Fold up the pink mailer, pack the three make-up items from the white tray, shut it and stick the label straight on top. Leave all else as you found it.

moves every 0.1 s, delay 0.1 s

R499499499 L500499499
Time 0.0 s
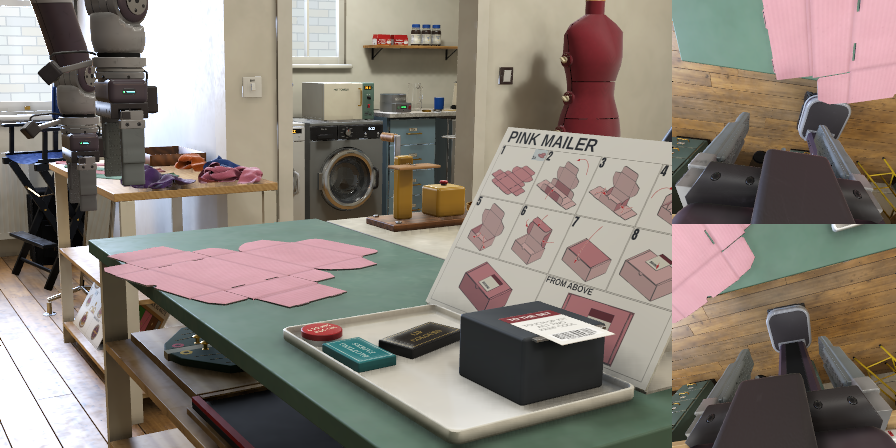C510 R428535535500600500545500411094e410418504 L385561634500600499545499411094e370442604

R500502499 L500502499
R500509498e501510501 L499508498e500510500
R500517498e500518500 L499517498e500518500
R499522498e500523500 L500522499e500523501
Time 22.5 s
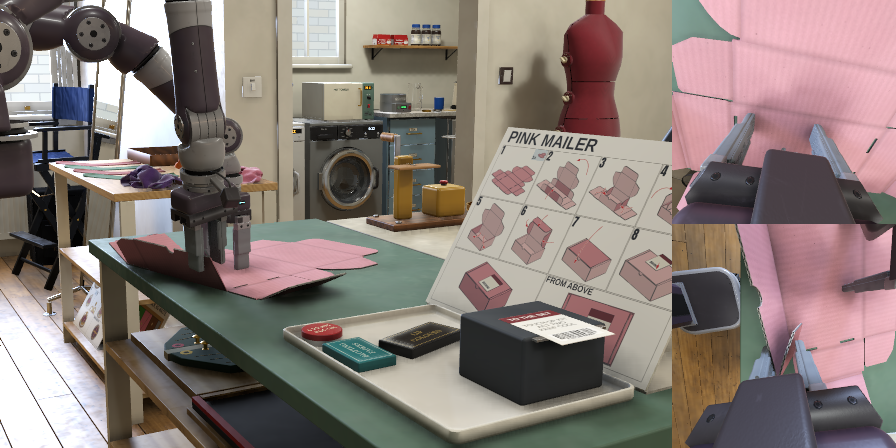C510 R447576585498598520569486571019e438452562 L450586627500600500573500431079e399485609

R502502506500500500492
R502502506500500500492
R500503505500500501495
R499504504500500501495
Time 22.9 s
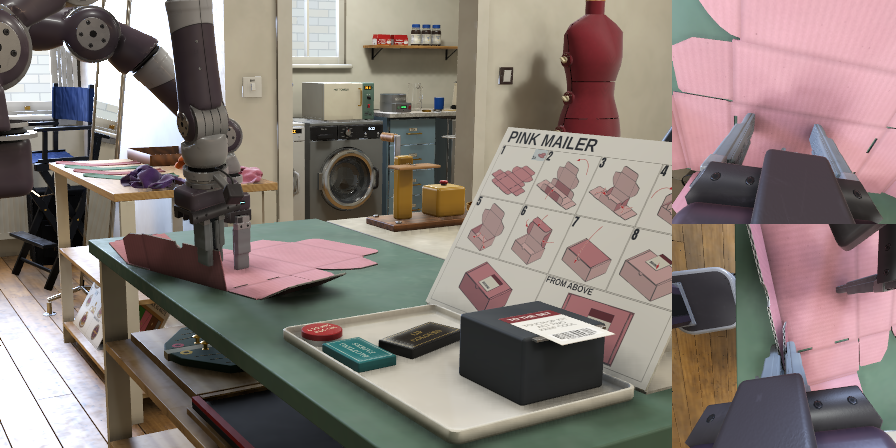C510 R449575587499598520569486571009e438451563 L450586627500600500573500431079e399485609

hold
hold
hold
hold
L493486497500500500485
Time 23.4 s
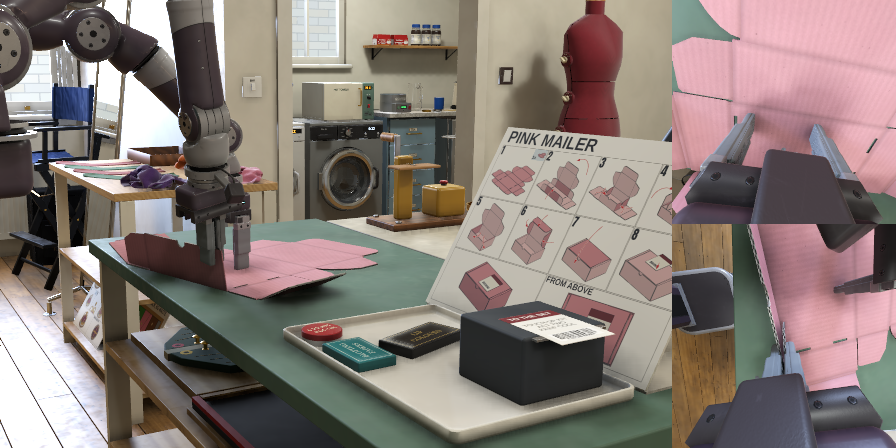C510 R449575587499598520570486570008e438451563 L450586627500600500573500431079e399485609

L488465495500503500500
L484454494501514498500
L478459492503526498500
L473466491504532497500
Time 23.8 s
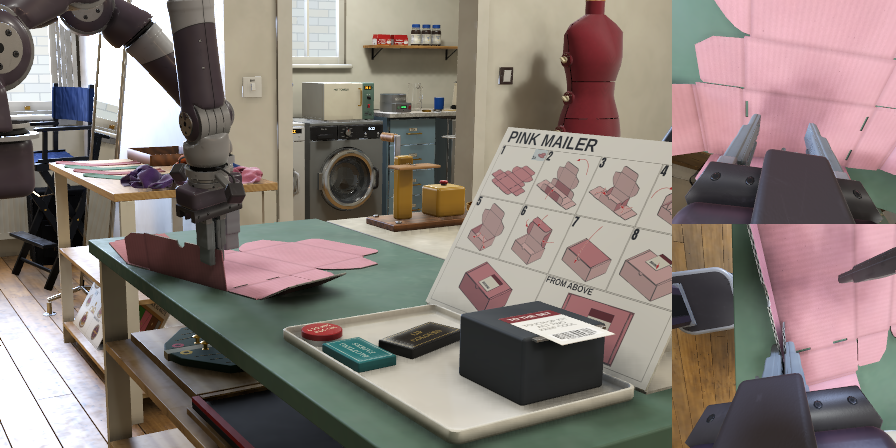C510 R449575587499598520570486570008e438451563 L444573624502600502562500422064e394465606

L470471490503534497500
L467476489503536498500
L464481488504535498500
L462487486504535497500
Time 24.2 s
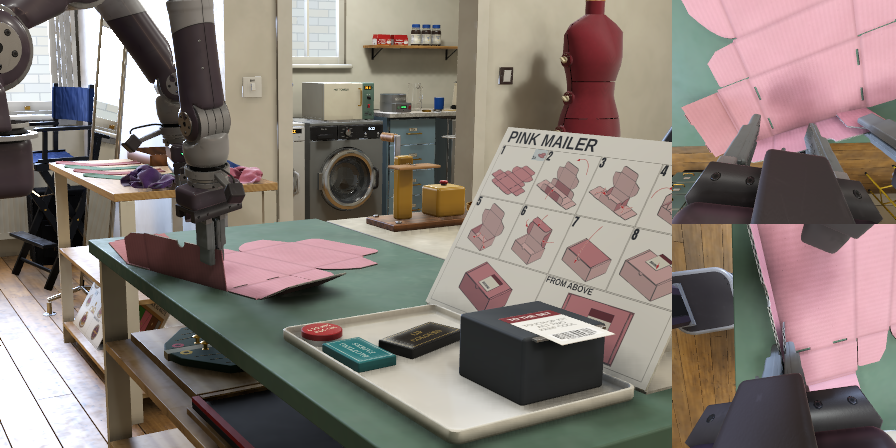C510 R449575587499598520570486571008e438451563 L432562620509599504516503401064e384448603

L460492485504535497500
L460498485504535497500
L461504485503535497500
L464512486503534498500
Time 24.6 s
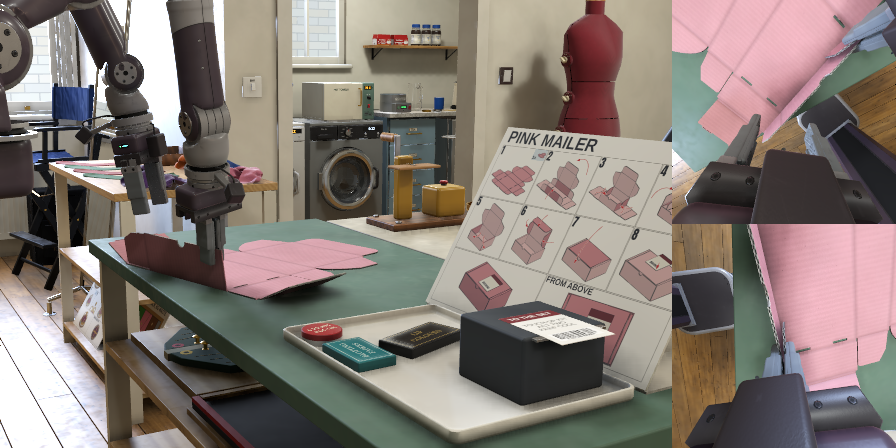C510 R449575587499598520570486571008e438451563 L416559613517598503465509407064e374441600

L466519488504532498500
L472529490502521498500
L476537492
L484537495
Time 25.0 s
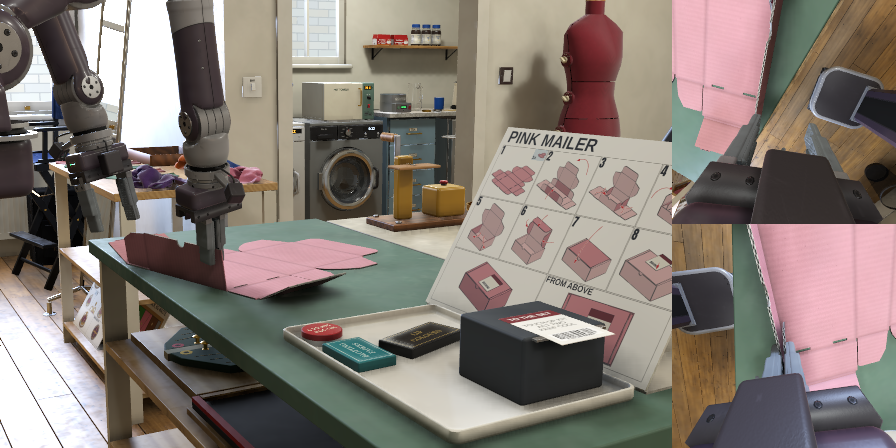C510 R449575588499598520569486571008e438451563 L403569608522598500434514426064e362452597

L492530497
L496517498
L498506499
hold
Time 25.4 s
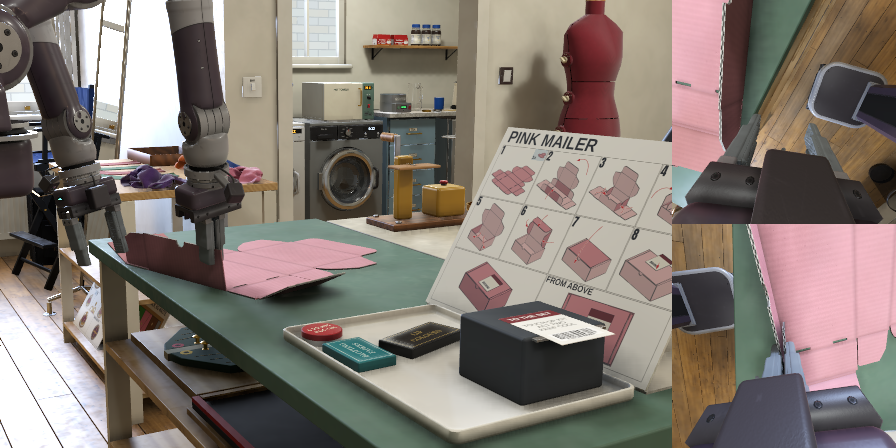C510 R449575588499598520569486571008e438451564 L400580607521598499434514426064e361460597

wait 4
L500500500
hold
hold
L498499514e503498509
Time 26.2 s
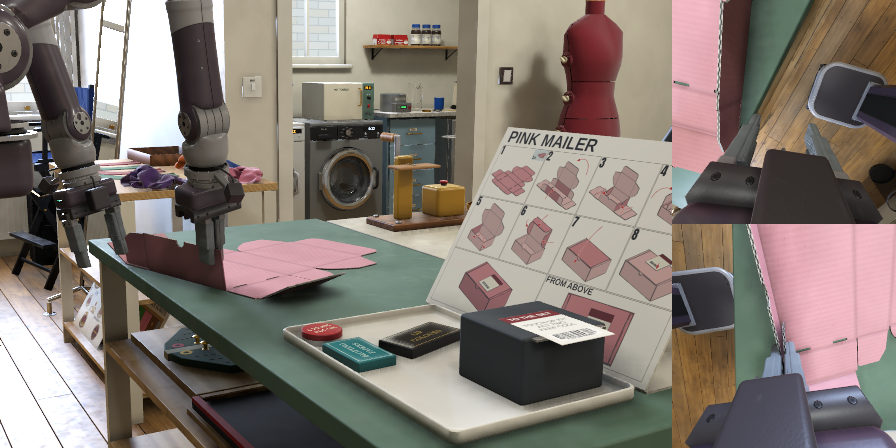C510 R449575588499598520569486571008e438451563 L400580607521598499434514426064e362460597

L497498526
L501498526
L506497520501500500500
L509497516
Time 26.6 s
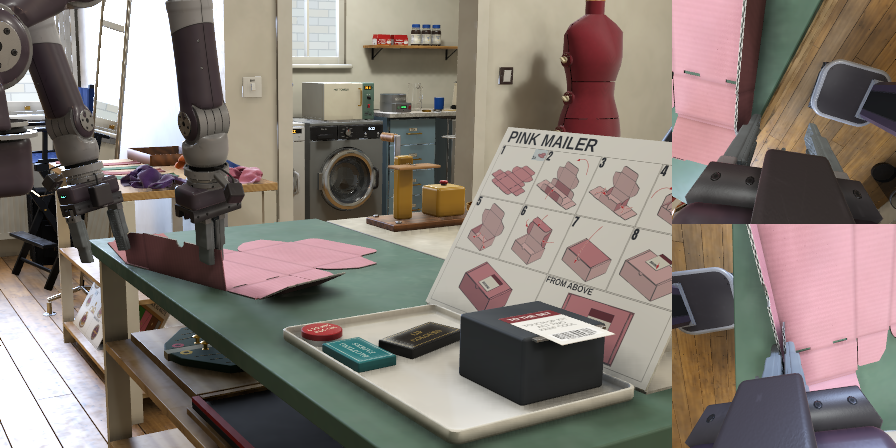C510 R449575588499598520569486571008e438451563 L400579616521598499434514426064e363459604

L512497513
R499504500501499501500 L516497511
L520496508
L522497502
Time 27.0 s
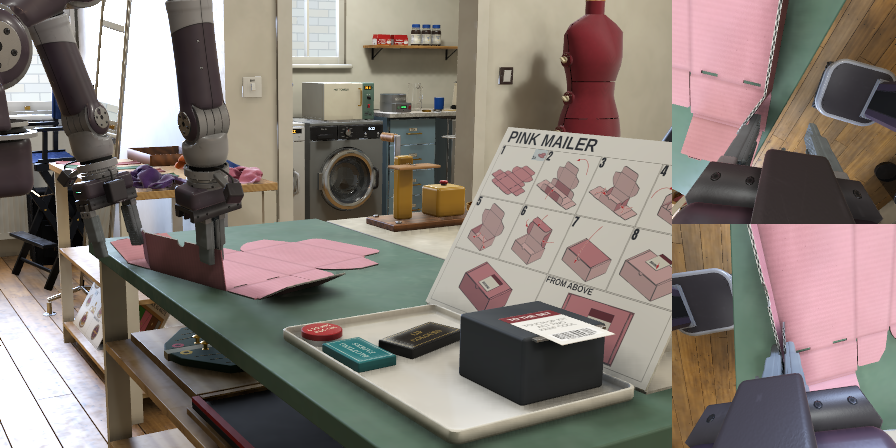C510 R449575588500598520570486570008e438451563 L406578621521598499434514426064e369459607

L523497496
L522498490
L520498485
L514500480
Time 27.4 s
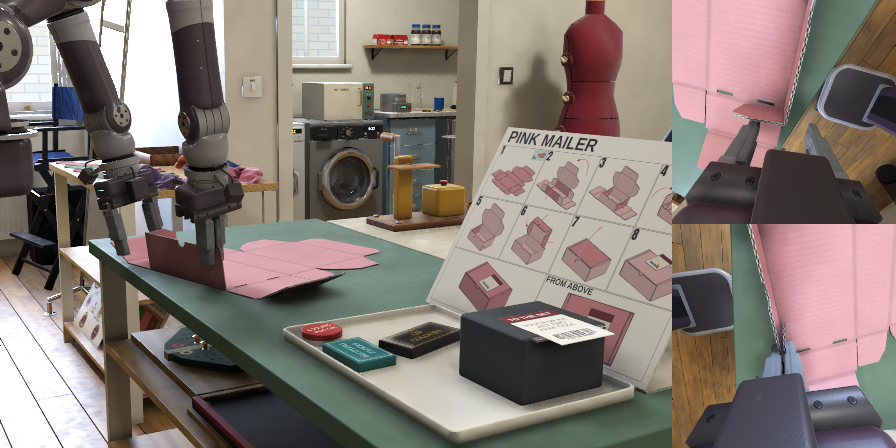C510 R449575588499598520570486570008e438451563 L415578619521598500434514426064e377459606

L510500478500500499484
L506500485
L504499495499500500468
L503498500
